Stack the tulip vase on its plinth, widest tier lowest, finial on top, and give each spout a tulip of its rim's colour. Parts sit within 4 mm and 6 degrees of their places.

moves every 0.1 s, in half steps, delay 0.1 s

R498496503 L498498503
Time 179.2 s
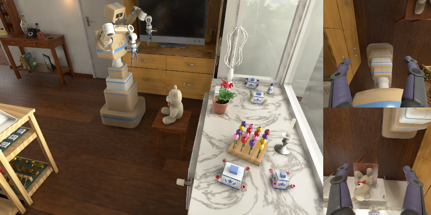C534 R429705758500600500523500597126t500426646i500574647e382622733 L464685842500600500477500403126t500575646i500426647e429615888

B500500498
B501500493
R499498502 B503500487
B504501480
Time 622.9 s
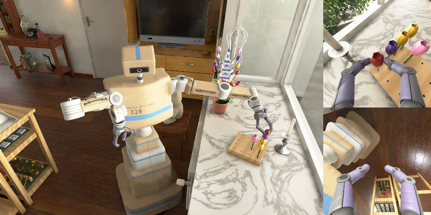C534 R435718484489599512451505413036t500473646i500526647e391642461 L670741526520558421403501476026t500522646i500480646e599685571

L494438501e506462506
L493438503500496500500e501464498
L495438508499484502500
L493444510496474502500
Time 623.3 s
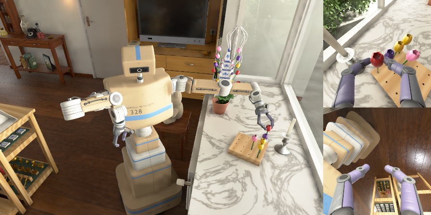C534 R435718484489599512451505413036t500473646i500526647e391642460 L670730526521558421403501475026t500522646i500480646e600678570

L495454516496466502500e477538411
L493456514494466501500e466594413
L489456505493468500500e462610441
L487458508493466500500e464594464
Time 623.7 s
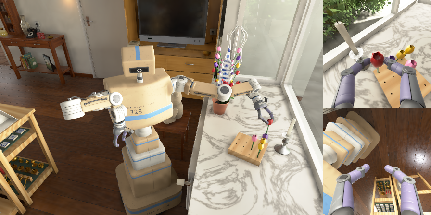C534 R435718484489599512451505413036t500473646i500526647e391642461 L670720529538557427412499453026t500522646i500480646e596685556

L487460516491464499500e465572472
L488462518491462499500e471554479
L490462522492460497500e473544480
L492464523492462495500e474534481
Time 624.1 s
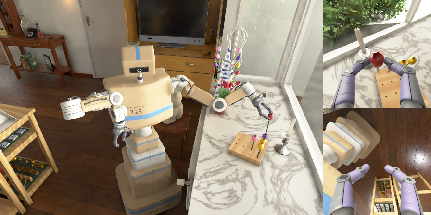C534 R435718484489599511451505413036t500473646i500526647e391642461 L669712532556553436427496432026t500522646i500480646e589701550

L492464526492462495500e476528482
L491464528492462495500e474526485
L491462532492462495500e478526490
L491464535493462493500e481528500
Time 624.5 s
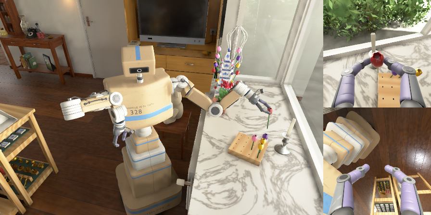C534 R435718484489599512451505413036t500473646i500526647e391642461 L669705537574548452449494415026t500522646i500480646e584709548

L491464539494462491500e486528510
L490464544495462489500e492530526
L491462554494462487500e500530548
L490462563495462485500e511534589
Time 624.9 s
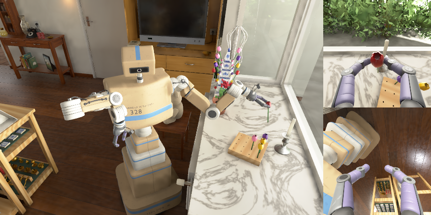C534 R435718484490599512451505413036t500473646i500526647e391642461 L668698546587541472473492404026t500522646i500480646e582715552

L489462572497464483500e519528632
L488464576497468483500e521506665
L486466584497470479500e512484675
L483466594500472478500e502472654
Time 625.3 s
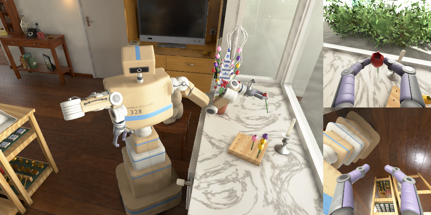C534 R435718484490599512451505413036t500473646i500526647e391642461 L667691561595530495498491400026t500522646i500480646e585719578

L480468599501476477500e478490610
L480470604503480478500e452538552
L477474607504482479500e428578508
L478478603506484480500e421584486
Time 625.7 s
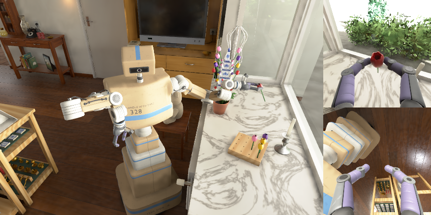C534 R435718484490599512451505413036t500473646i500526647e391642461 L664684582598514512514490401026t500522646i500480646e581719602

L475482596506488480500e420574483
L474488586507492483500e429556492
L473492581504494486500e438538507
L471494581504494486500e445522526
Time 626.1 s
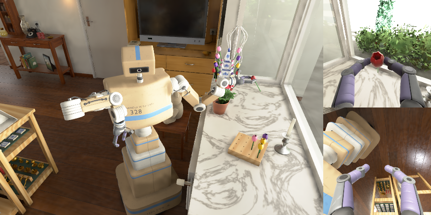C534 R435718484489599512451505413036t500473646i500526647e391642461 L659680602598501521521492403026t500522646i500480646e566734600

L464492584504496486500e440510547
L457492587503498488500e438500562
L450492591505498489500e429492571
L441494593504500491500e419488572
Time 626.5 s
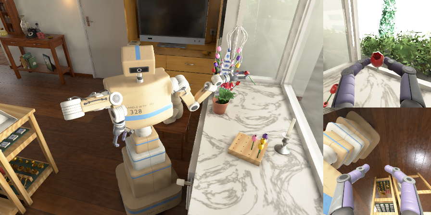C534 R435718484490599512451505413036t500473646i500526647e391642461 L652678620597491525524493403026t500522646i500480646e553736610

L431494594501500491500e411482566
L426498590500500493500
L424502586
L422506583
